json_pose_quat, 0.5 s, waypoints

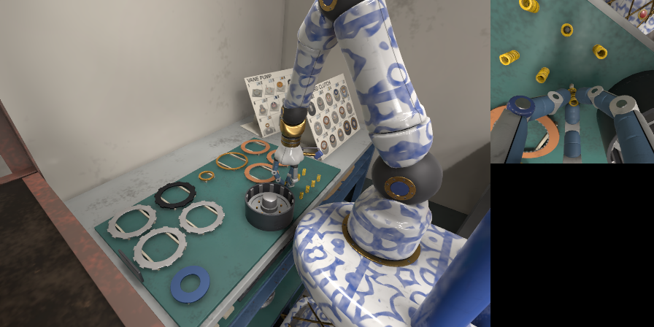R 373 -112 53, 1 0 -100, -4 100 0, 7, tips 0 -11 146, 11 6 146, -10 6 147. Base. Camera 40 482 562, 55 -63 -54, -76 -65 -1
{"arm": {"position": [0.373, -0.112, 0.053], "rotation": [0.003, -0.019, 1.000, 0.000], "gripper": 0.007, "thumb": [0.000, -0.011, 0.146], "index": [0.011, 0.006, 0.146], "middle": [-0.010, 0.006, 0.147]}, "base": [0.000, 0.000, 0.000]}

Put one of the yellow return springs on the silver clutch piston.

{"arm": {"position": [0.363, -0.061, 0.114], "rotation": [0.003, -0.024, 0.999, -0.032], "gripper": 0.000, "thumb": [0.000, -0.006, 0.144], "index": [0.006, 0.003, 0.143], "middle": [-0.004, 0.003, 0.144]}}
